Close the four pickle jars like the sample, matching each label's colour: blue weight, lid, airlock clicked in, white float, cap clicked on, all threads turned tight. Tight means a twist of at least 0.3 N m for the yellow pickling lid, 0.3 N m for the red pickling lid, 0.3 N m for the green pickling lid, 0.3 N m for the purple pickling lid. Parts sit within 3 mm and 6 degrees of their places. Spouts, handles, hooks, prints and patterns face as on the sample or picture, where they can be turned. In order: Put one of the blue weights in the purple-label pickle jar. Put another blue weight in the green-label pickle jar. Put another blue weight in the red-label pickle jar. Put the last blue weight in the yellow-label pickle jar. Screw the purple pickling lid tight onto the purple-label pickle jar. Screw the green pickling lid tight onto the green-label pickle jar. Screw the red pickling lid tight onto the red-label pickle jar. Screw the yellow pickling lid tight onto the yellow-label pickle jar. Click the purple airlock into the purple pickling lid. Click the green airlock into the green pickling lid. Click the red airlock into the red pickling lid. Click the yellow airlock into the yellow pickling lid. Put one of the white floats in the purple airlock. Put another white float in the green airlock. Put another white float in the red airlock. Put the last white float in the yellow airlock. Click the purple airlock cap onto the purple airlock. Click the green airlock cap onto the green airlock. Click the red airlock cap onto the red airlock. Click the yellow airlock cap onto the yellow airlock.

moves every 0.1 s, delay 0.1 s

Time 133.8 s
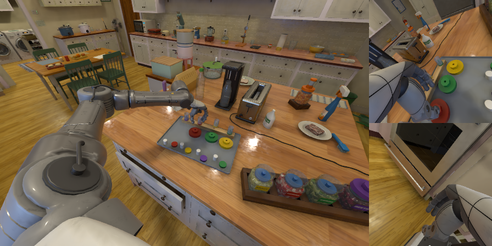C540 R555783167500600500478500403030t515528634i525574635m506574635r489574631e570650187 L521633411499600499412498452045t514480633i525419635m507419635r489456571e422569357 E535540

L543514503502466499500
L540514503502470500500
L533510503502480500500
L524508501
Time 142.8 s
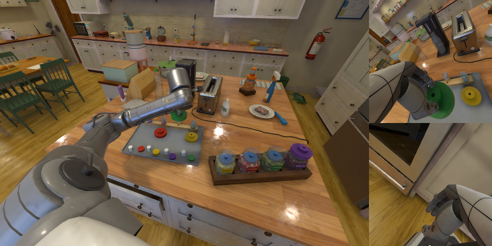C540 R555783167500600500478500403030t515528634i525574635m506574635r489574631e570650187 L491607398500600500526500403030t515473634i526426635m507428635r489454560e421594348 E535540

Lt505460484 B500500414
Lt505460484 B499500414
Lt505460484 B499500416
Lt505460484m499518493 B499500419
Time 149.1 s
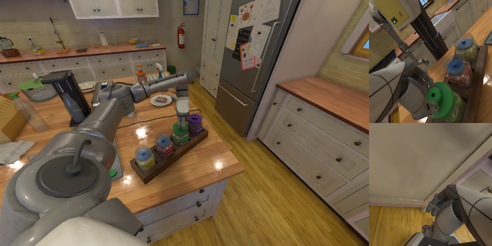C540 R555783167500600500478500403030t515528634i525574635m506574635r489574631e569650187 L494629399500600500489500599031t515474634i526426635m507428635r489454560e438570361 E535540

hold
L499498499500499500500t500499500i500499500m500499500
L499497499500496500500t500501500i500498500m500498500e498495500
L499497499500480500500t499505500i500494500m500493500r500501502e486493498
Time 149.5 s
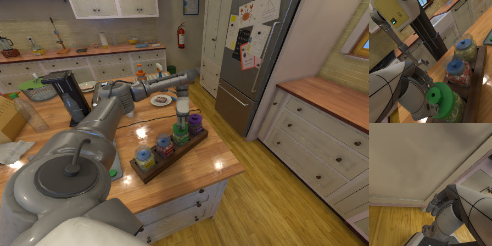C540 R555784167500600500478500403030t515528634i525574635m506574635r489574631e569650187 L494629399500600500489500599035t514476634i526424635m507426635r489454560e438568362 E535540

L499498499500460500500t499508500i500491500m500489500r500501506
L498499499500448500500t499506500i499492500r500502508
L497498499500444499500i499496500m500496500r500502507
L498498499500444499500t500499500i499500500r500501505
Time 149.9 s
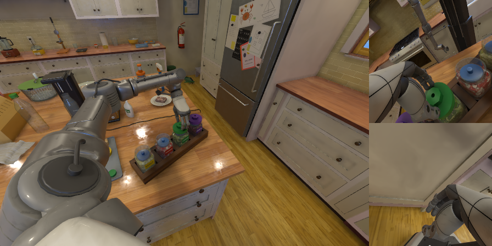C540 R555783167500600500478500402030t515528634i525574635m506574635r489574631e569650187 L493629399499600500439499579051t513483634i526415635m507416636r489456567e427566359 E535540

L499498499501444499500t500499500i500502500
L500498499501445499500r500500502
L500499498501446499500
L500499498501449498500
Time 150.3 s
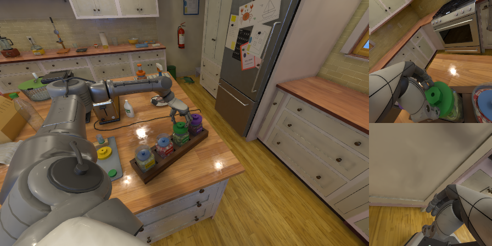C540 R555783167500600500478500402030t515528634i525574635m506574635r489574631e570650187 L493629400498600500401498513050t513482634i526416635m507416635r489456571e408560351 E535540

L500498497501455498500
L501498496501458498500e483506487
L502499496501456499500e488532489
L501499497501452499500e495545492
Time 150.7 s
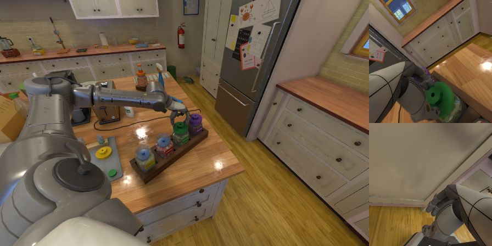C540 R555783168500600500478500403030t515528634i525574635m506574635r489574631e570650187 L493629399499600499413499451050t513482634i526416635m507416635r489456571e398556345 E535540

L500498498501447499500
L500498498502445500500
L501498498502444500500
L502499498501445501500
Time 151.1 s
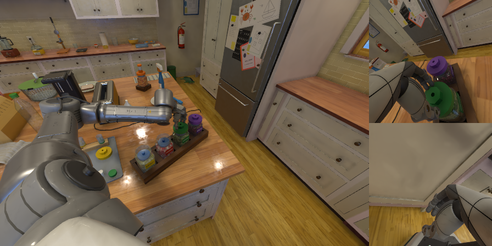C540 R556783168500600500478500403030t515528634i525574635m506574635r489574631e570650187 L493629399500600499468499405050t513482634i526416635m507416635r489456571e399572343 E535540

L502498498501462501500e532523513
L501498498501482501500
hold
hold
